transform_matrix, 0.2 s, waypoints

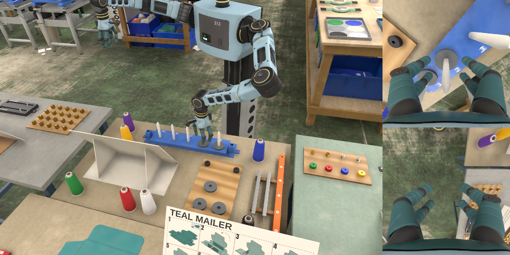R 435 -480 410, 0 0 -100, 86 51 0, 49, tips 19 -33 131, 19 33 131, -19 33 131, -19 -33 131. L 373 162 76, 0 0 -100, -30 -95 0, 56, tips 19 36 131, 19 -36 131, -19 -36 131, -19 36 131. Base. Camera 1046 900 968, -49 -59 -64, -73 68 -7
right matrix: -0.510 0.860 0.001 0.435 0.860 0.510 0.000 -0.480 0.000 0.001 -1.000 0.410; gripper: 0.049; thumb: 0.019 -0.033 0.131; index: 0.019 0.033 0.131; middle: -0.019 0.033 0.131; ring: -0.019 -0.033 0.131
left matrix: 0.954 -0.301 0.003 0.373 -0.301 -0.954 0.001 0.162 0.002 -0.001 -1.000 0.076; gripper: 0.056; thumb: 0.019 0.036 0.131; index: 0.019 -0.036 0.131; middle: -0.019 -0.036 0.131; ring: -0.019 0.036 0.131
base: 0.000 0.000 0.000

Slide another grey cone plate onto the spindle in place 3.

right matrix: -0.510 0.860 0.002 0.435 0.860 0.510 0.000 -0.481 -0.001 0.001 -1.000 0.410
left matrix: 0.955 -0.297 0.000 0.377 -0.297 -0.955 0.003 0.163 -0.001 -0.003 -1.000 0.124; gripper: 0.057; thumb: 0.019 0.037 0.131; index: 0.019 -0.037 0.131; middle: -0.019 -0.037 0.131; ring: -0.019 0.037 0.131
